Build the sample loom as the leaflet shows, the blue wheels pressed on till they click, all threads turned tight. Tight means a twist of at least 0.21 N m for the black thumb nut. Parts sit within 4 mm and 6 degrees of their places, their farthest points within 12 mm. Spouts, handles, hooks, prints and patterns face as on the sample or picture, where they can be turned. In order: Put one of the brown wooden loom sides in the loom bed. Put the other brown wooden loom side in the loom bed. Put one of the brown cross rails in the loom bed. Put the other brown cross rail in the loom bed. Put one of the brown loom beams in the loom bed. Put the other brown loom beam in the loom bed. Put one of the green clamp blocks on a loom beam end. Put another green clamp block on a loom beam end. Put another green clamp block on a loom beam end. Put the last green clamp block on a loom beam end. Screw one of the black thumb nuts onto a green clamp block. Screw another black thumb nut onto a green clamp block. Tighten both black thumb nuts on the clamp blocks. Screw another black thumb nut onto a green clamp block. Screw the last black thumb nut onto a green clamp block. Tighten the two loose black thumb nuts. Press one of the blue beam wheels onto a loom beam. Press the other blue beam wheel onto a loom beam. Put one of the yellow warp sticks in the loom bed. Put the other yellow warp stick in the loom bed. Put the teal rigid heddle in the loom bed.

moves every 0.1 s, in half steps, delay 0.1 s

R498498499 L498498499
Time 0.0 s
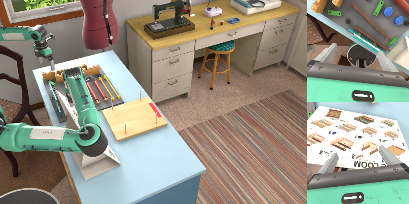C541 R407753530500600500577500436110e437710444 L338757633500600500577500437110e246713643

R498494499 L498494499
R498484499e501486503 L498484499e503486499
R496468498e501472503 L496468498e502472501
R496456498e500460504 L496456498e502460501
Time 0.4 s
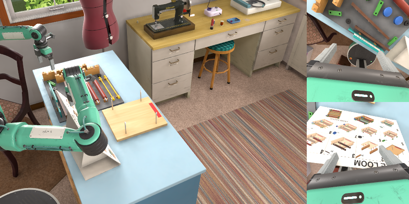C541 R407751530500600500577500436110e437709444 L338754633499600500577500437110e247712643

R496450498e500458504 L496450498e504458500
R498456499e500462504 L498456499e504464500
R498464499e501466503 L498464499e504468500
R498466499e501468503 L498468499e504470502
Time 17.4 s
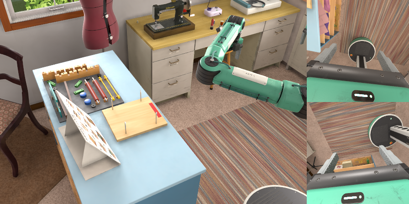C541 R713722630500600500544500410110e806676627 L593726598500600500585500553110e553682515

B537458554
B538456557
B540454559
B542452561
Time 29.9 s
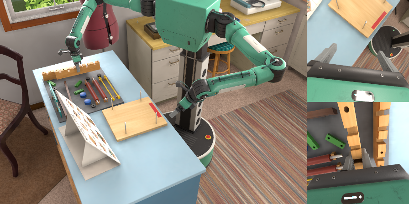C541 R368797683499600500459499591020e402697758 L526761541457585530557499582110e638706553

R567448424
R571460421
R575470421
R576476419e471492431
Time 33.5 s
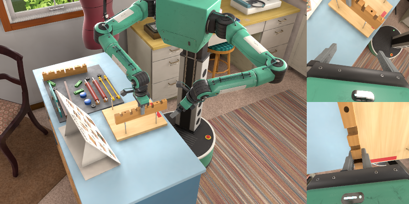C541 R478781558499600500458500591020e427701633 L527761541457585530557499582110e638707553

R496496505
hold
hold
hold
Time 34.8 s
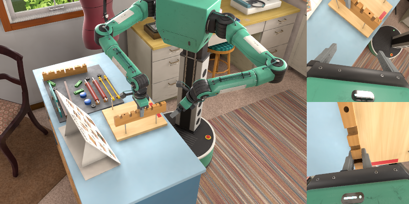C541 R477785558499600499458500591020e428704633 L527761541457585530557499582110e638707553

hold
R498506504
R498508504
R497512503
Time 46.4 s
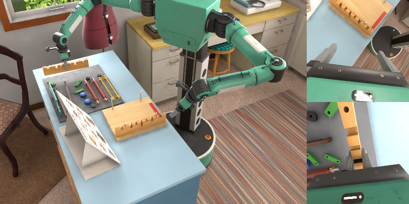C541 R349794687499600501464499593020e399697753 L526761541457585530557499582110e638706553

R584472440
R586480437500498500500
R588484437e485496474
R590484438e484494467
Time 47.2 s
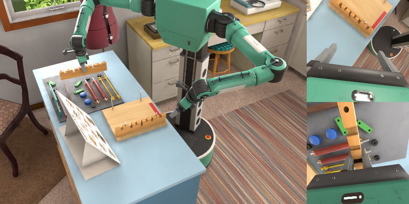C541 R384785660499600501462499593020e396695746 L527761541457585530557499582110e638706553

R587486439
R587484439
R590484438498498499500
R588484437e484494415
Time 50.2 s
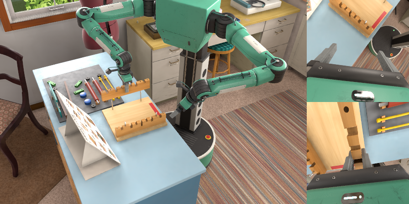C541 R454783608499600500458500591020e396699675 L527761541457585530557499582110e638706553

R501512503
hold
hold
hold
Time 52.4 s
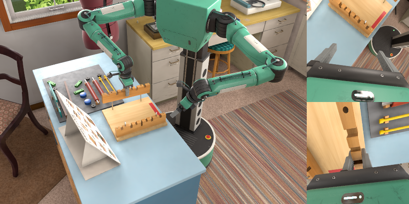C541 R454790608498600500457500590020e397702673 L527761541457585530557499582110e638706553

R498550504
R498546504
R498544504
hold
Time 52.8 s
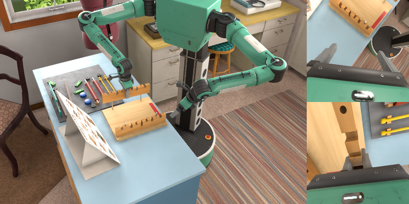C541 R454794608499600500457500590020e398704673 L527761541457585530557499582110e638706553

R498530504
hold
hold
R498514504
R498502504
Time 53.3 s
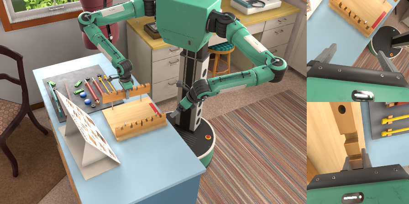C541 R454796608499600500457500590020e398705673 L527761541457585530557499582110e638706553

R500500504
R500500504500502500510
R501500503500502500508
R501498503
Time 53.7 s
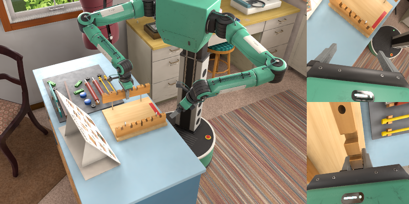C541 R454796608499600500458500591030e398705673 L527761541457585530557499582110e638706553

hold
R497498501
R488496497
R477492492
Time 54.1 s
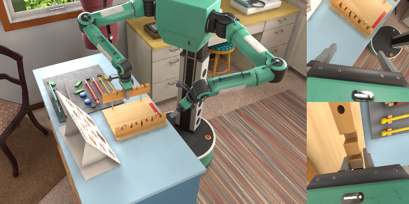C541 R454795608499600500458500591028e398705673 L527761541457585530557499582110e638706553

R456484481498498504500
R436478471498498506500e496478505
R425474466498500506500
R423474467498500506500
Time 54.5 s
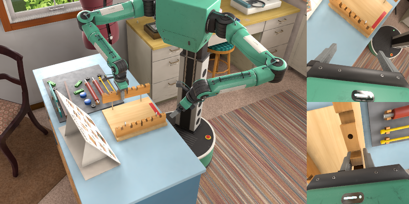C541 R445792604497600499457499590028e397702675 L527761541457585530557499582110e638706553

R430478470498500506500
R445482476498500506500
R463486484
R478490491
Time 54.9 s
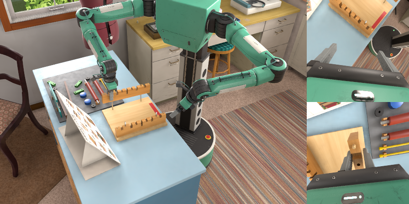C541 R430788597494600498457499590028e396699677 L527761541457585530557499582110e638706553

R488496497499500502500
hold
R501498503
R501498503500500500472
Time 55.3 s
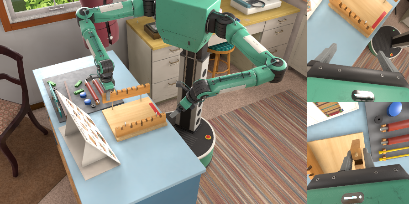C541 R426787596492600498457499590028e396699677 L527761541457585530557499582110e638706553

hold
hold
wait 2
R501500503
R501504503501500498500
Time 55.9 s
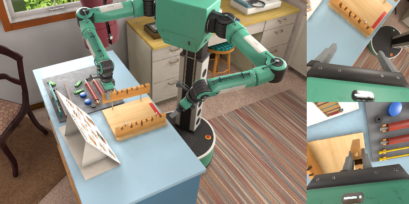C541 R427787596493600498457499590020e396699677 L527761541457585530557499582110e638706553

R501508503502500496500
R499508502502500496500e502504496
R499510502500500496500e502504496
R499508502502500496500e502506494
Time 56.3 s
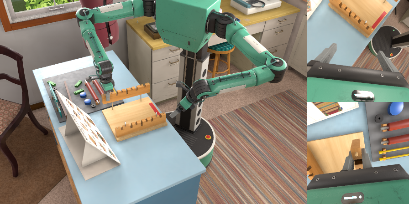C541 R426788596495600499457499590020e396700677 L527761541457585530557499582110e638706553

R498506504502502496500e502506494
R501504503
R501502503
R501500503500500500500
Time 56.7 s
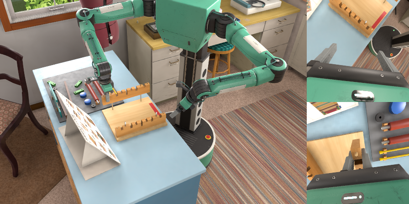C541 R426790596498600500458499591020e396701677 L527761541457585530557499582110e638706553

R501494503
R501488503
R501488503
R501492503501500498510
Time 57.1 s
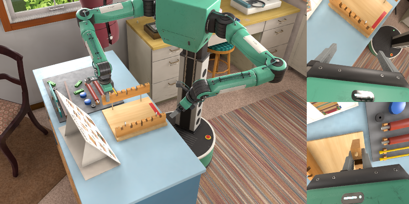C541 R426790596498600500458499591020e396700677 L527761541457585530557499582110e638706553

R501496503502500496508
hold
hold
hold
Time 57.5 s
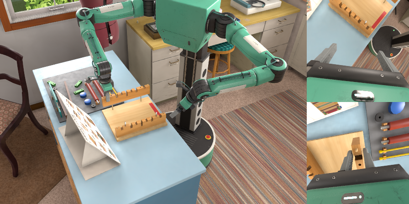C541 R426789596498600500458499591028e396700677 L527761541457585530557499582110e638706553

R512498507
R526498515
R548498525
R563498531
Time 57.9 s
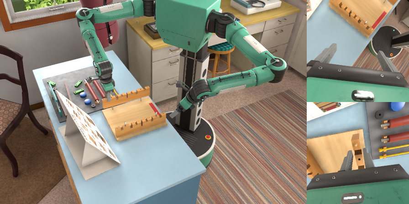C541 R429789597499600500458499591028e396700677 L527761541457585530557499582110e638706553

R572498535e505502489
R572500535e506502485
R568500534e507504483
R559500530e507506483
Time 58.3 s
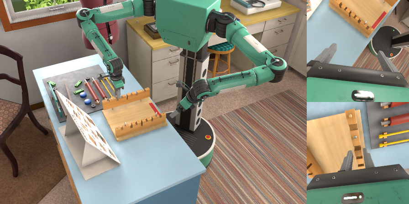C541 R443789603498600500458499591028e396700676 L527761541457585530557499582110e638706553

R543498523
R526498515
hold
R503498503
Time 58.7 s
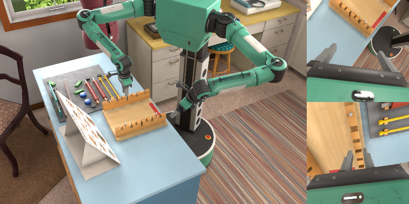C541 R453789608498600500458499591028e397701674 L527761541457585530557499582110e638706553

R501498503500500500472
hold
hold
hold
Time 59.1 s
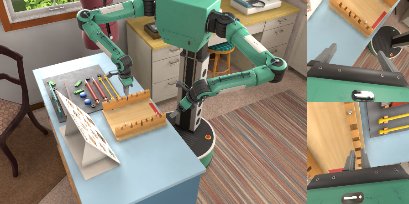C541 R454789608499600500458499591004e397701674 L527761541457585530557499582110e638706553

hold
hold
R499498502500500500528
hold
hold
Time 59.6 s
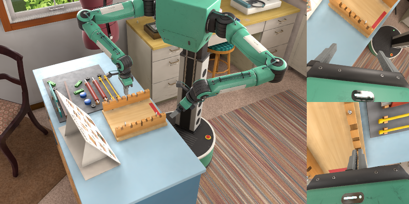C541 R454789608499600500458499591015e397701674 L527761541457585530557499582110e638706553

hold
R501506503
R501520503
R501538503
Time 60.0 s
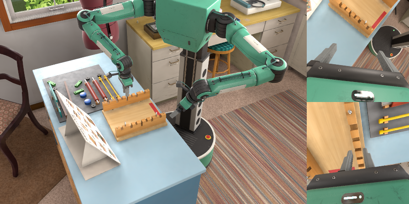C541 R454790608499600501458499591028e397701674 L527761541457585530557499582110e638706553

R499554502
R501554503e506528492
R501540503e506520492
R498520504e505512493
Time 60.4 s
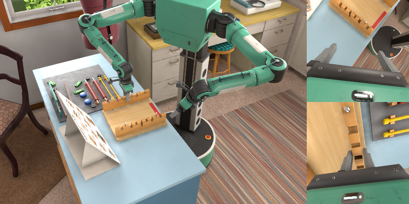C541 R454801608499600501458499591028e399707672 L527761541457585530557499582110e638706553

R499506502e502502496
R501500503
hold
hold
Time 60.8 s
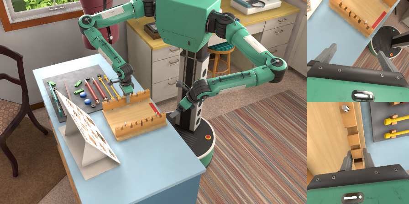C541 R454802608499600500458499591028e399708671 L527761541457585530557499582110e638706553

R499498502500500500472
hold
hold
hold
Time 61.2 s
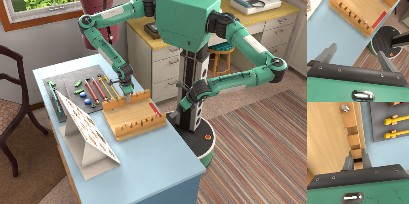C541 R454802608499600500458499591020e399708671 L527761541457585530557499582110e638706553

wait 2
R499500502
hold
R500502500
R502504501
R501504503
R501506503
R500508504
R500510504
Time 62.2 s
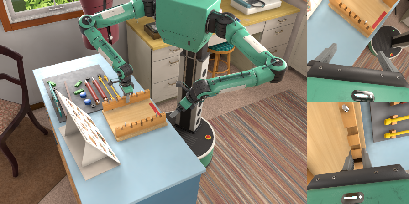C541 R454802608499600501458499591020e399708671 L527761541457585530557499582110e638706553

R500516504
R501520503
R501524503
R501526503
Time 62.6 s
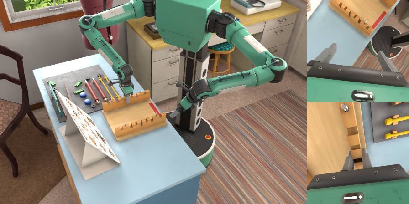C541 R454804608498600500458499591020e399709671 L527761541457585530557499582110e638706553

R501524503
R501520503
hold
hold
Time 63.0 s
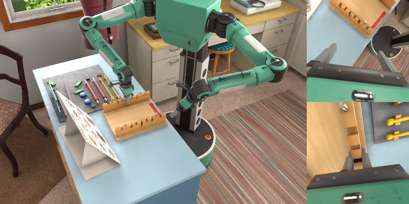C541 R454806608498600500458499591020e400711671 L527761541457585530557499582110e638706553

R501512503
R500504504
R501500503
R501500503500500500510
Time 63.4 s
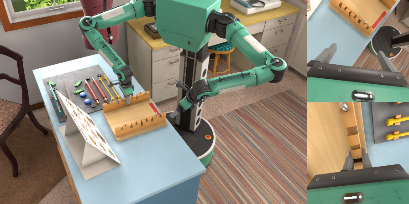C541 R454806608498600500458499591020e400711671 L527761541457585530557499582110e638707553

R501500503500500500508
hold
hold
R501494503
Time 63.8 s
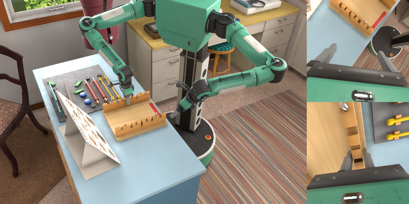C541 R454806608498600500458499591028e400711671 L527761541457585530557499582110e638706553

R501480503
R497462503
R487436505500494500500e486460518
R472420510500486500500e481444529
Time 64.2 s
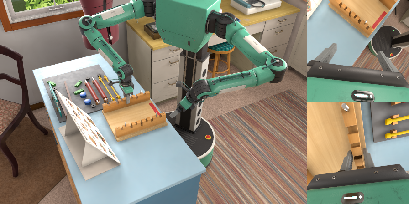C541 R454802608498600500458499591028e399709672 L527761541457585530557499582110e638706553

R447436517500476500500
R428464521500466500500
R415486525500462500500
R414496524500462500494
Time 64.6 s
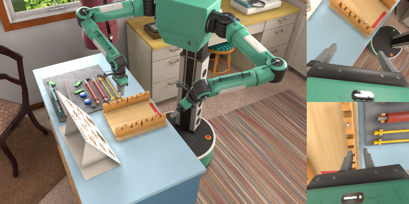C541 R443789611498600500443499582028e394699681 L527761541457585530557499582110e638706553

R416502523500462500500e488486549
R418502524500460500500
R416502523500460500500
R416502523500462500500
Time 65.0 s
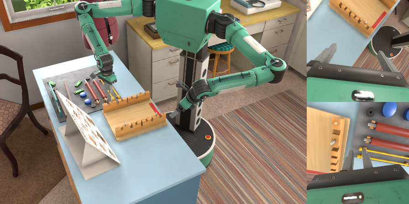C541 R425789616499600500422499562022e391697694 L527761541457585530557499582110e638707553

R417504525500462500500
R418502524500460500500e497496532
R416502523499460502500e499494523
R416502523499462502500
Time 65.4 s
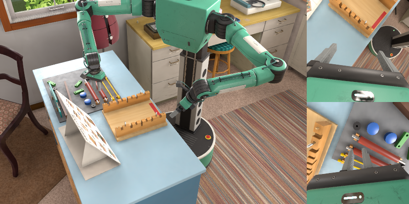C541 R407790621500600500407500537022e390696704 L527761541457585530557499582110e638707553

R418504524500462500500
R419502522500460500500
R418502524499460502500
R418502524499462502500e499500506
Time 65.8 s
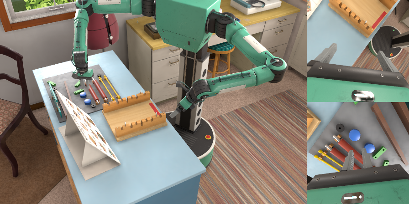C541 R388791626500600500400500509022e390696710 L527761541457585530557499582110e638706553

R418502524499462502500
R419500522499462502500
R426502520502464501500
R436500516500468500500
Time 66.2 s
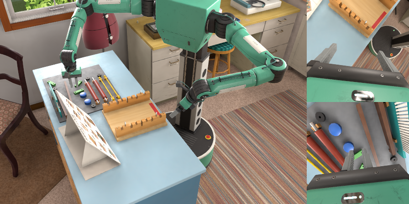C541 R370792631499600500402499480022e390697713 L527761541457585530557499582110e638707553

R456500512499478502500
R474500511499488502500
R489498504499494502500
hold
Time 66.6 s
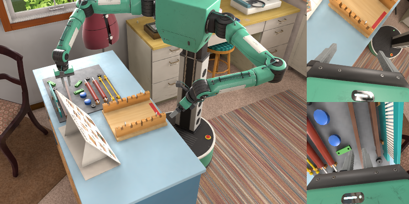C541 R360792633500600500407500464022e390698713 L527761541457585530557499582110e638707553

hold
hold
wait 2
R504496500
hold
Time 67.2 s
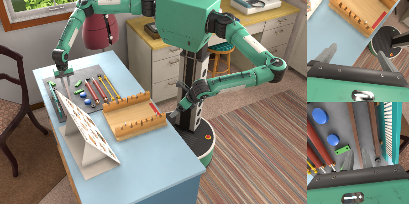C541 R359792633499600500407499463022e390698713 L527761541457585530557499582110e638707553

hold
hold
R501514503
R501530503501500498500e501508478
R502546501
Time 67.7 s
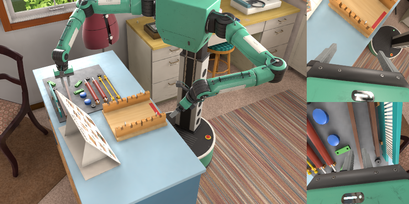C541 R360793633499600500407499463022e390699713 L527761541457585530557499582110e638707553

R502554501
R504560502
R501554503
R503542503
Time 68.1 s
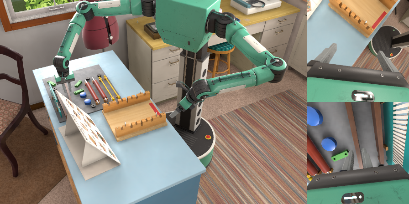C541 R359805633500600500407500463022e390703708 L527761541457585530557499582110e638706553

R504528502
R502514501
hold
R501500503
